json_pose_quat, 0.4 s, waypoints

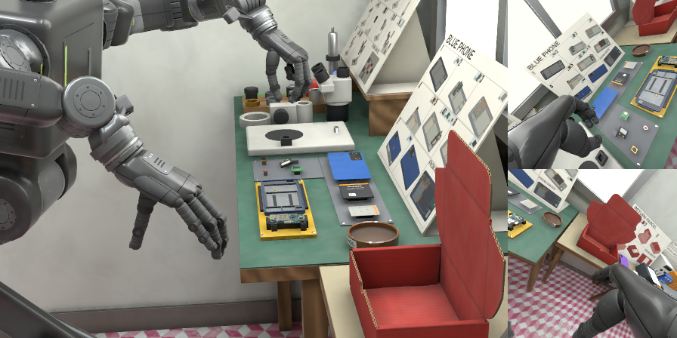R 375 -391 868, 0 0 -100, 100 0 0, 96, tips 15 -12 123, 21 106 124, 4 106 125, -13 107 122, -28 104 102. L 449 259 898, -4 -8 -100, -96 27 1, 19, tips 15 -30 124, 24 -63 125, 6 -64 125, -10 -40 66, -21 -40 59. Base. Camera 649 -1332 1329, -16 92 -35, 99 15 -5
{"right": {"position": [0.375, -0.391, 0.868], "rotation": [0.002, 0.707, 0.707, -0.001], "gripper": 0.096, "thumb": [0.015, -0.012, 0.123], "index": [0.021, 0.106, 0.124], "middle": [0.004, 0.106, 0.125], "ring": [-0.013, 0.107, 0.122], "little": [-0.028, 0.104, 0.102]}, "left": {"position": [0.449, 0.259, 0.898], "rotation": [0.040, 0.606, -0.795, 0.022], "gripper": 0.019, "thumb": [0.015, -0.030, 0.124], "index": [0.024, -0.063, 0.125], "middle": [0.006, -0.064, 0.125], "ring": [-0.010, -0.040, 0.066], "little": [-0.021, -0.040, 0.059]}, "base": [0.000, 0.000, 0.000]}

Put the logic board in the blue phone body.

{"left": {"position": [0.467, 0.132, 0.897], "rotation": [0.024, 0.405, -0.914, 0.015], "gripper": 0.018, "thumb": [0.015, -0.029, 0.124], "middle": [0.006, -0.063, 0.125], "ring": [-0.010, -0.041, 0.066]}}
